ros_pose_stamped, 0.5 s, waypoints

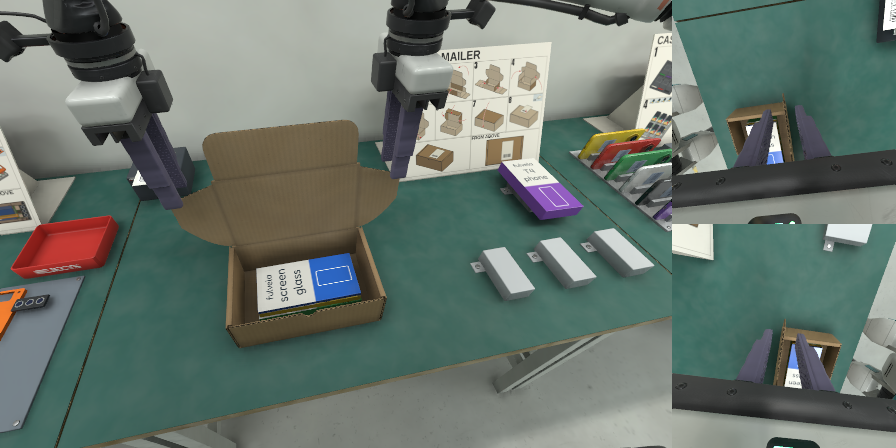R 530 -155 228, 0 0 -100, -100 -7 0, 36. L 506 179 228, 0 0 -100, 100 7 0, 35. Base. Camera 147 -11 518, 67 -9 -74, -13 -99 0
right_pose: {position: {x: 0.5295, y: -0.1553, z: 0.2276}, orientation: {x: 0.732, y: -0.682, z: 0.001, w: 0.002}}
right_gripper: {position: 0.0355}
left_pose: {position: {x: 0.5060, y: 0.1787, z: 0.2275}, orientation: {x: 0.683, y: 0.731, z: 0.001, w: 0.001}}
left_gripper: {position: 0.0345}
base: {forward: 0.0000, left: 0.0000, turn_left: 0.000}

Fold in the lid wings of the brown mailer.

right_pose: {position: {x: 0.5293, y: -0.1539, z: 0.1779}, orientation: {x: 0.731, y: -0.682, z: -0.002, w: 0.000}}
right_gripper: {position: 0.0000}
left_pose: {position: {x: 0.5066, y: 0.1794, z: 0.1776}, orientation: {x: 0.685, y: 0.729, z: 0.001, w: 0.001}}
left_gripper: {position: 0.0000}
